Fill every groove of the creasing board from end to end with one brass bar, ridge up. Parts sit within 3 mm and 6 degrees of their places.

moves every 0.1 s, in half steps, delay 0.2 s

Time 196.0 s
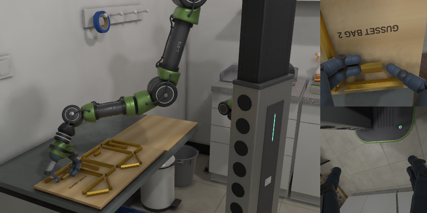C518 R605689648519596480434528570126t500425646i512574647m488574647e628585623 L409662531505600496438500421039t500529629i512472631m488472630e499588567

Lt500494498i500505498m500505498
Lm500504499
Lt500496499i500504499m500504499
L503500500t500496500i500503500m500505500
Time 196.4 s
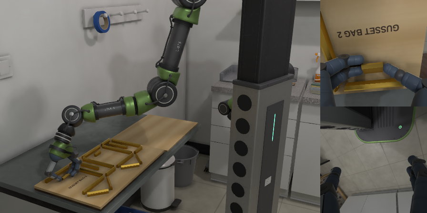C518 R605689648519596480434528570126t500425646i512574647m488574647e628585623 L410662531506600497438501421030t500524627i512477629m488475629e499588567

hold
Li500502500
Lt500496499i500502500m500506499
Lt500495499
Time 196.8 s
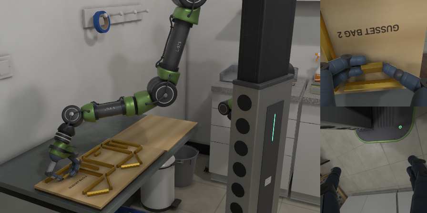C518 R605689648519596480434528570126t500425646i512574647m488574647e628585623 L410662531506600497438501421027t500523628i512480629m488475630e499588567

Lm500507498
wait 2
L503500500
L503498500
L503494500
L503488500
L503478500
L504468499
